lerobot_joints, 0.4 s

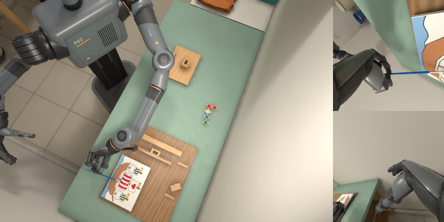R joints -48 6 64 134 -99 52 -140, 283 -505 911, 82 29 -49, 33 -94 -1, 96, tips 17 -13 122, 29 106 124, 6 107 125, -18 107 121. L joints 73 7 -81 58 -27 27 -15, 535 -350 854, 51 -86 -7, 77 43 47, 0, tips 17 -38 107, 24 -50 109, 6 -44 69, -13 -41 61. Torso joints 509. Camera 675 -83 1654, -19 17 -97, 63 78 1
{"right_j1.pos": -47.6, "right_j2.pos": 6.4, "right_j3.pos": 64.4, "right_j4.pos": 134.1, "right_j5.pos": -98.9, "right_j6.pos": 51.9, "right_j7.pos": -140.3, "right_grip.pos": 100, "right_thumb_x.pos": 16.8, "right_thumb_y.pos": -12.7, "right_thumb_z.pos": 121.9, "right_index_x.pos": 29.1, "right_index_y.pos": 105.9, "right_index_z.pos": 123.5, "right_middle_x.pos": 5.6, "right_middle_y.pos": 107.0, "right_middle_z.pos": 124.6, "right_ring_x.pos": -18.0, "right_ring_y.pos": 106.8, "right_ring_z.pos": 121.1, "left_j1.pos": 73.0, "left_j2.pos": 6.5, "left_j3.pos": -81.3, "left_j4.pos": 57.6, "left_j5.pos": -27.0, "left_j6.pos": 26.6, "left_j7.pos": -15.4, "left_grip.pos": 0, "left_thumb_x.pos": 16.9, "left_thumb_y.pos": -37.8, "left_thumb_z.pos": 107.1, "left_index_x.pos": 24.2, "left_index_y.pos": -50.1, "left_index_z.pos": 108.8, "left_middle_x.pos": 5.6, "left_middle_y.pos": -43.8, "left_middle_z.pos": 69.1, "left_ring_x.pos": -13.3, "left_ring_y.pos": -41.0, "left_ring_z.pos": 61.5, "t1.pos": 509.0}

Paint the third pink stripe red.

{"right_j1.pos": -47.6, "right_j2.pos": 6.4, "right_j3.pos": 64.3, "right_j4.pos": 134.2, "right_j5.pos": -99.1, "right_j6.pos": 51.9, "right_j7.pos": -140.2, "right_grip.pos": 100, "right_thumb_x.pos": 16.8, "right_thumb_y.pos": -12.7, "right_thumb_z.pos": 121.9, "right_index_x.pos": 29.1, "right_index_y.pos": 105.9, "right_index_z.pos": 123.5, "right_middle_x.pos": 5.6, "right_middle_y.pos": 107.0, "right_middle_z.pos": 124.6, "right_ring_x.pos": -18.0, "right_ring_y.pos": 106.8, "right_ring_z.pos": 121.1, "left_j1.pos": 73.9, "left_j2.pos": 6.6, "left_j3.pos": -80.1, "left_j4.pos": 53.5, "left_j5.pos": -25.7, "left_j6.pos": 30.9, "left_j7.pos": -16.7, "left_grip.pos": 0, "left_thumb_x.pos": 18.2, "left_thumb_y.pos": -40.8, "left_thumb_z.pos": 106.1, "left_index_x.pos": 24.1, "left_index_y.pos": -46.1, "left_index_z.pos": 105.9, "left_middle_x.pos": 5.6, "left_middle_y.pos": -44.0, "left_middle_z.pos": 69.3, "left_ring_x.pos": -13.4, "left_ring_y.pos": -40.8, "left_ring_z.pos": 61.7, "t1.pos": 509.0}
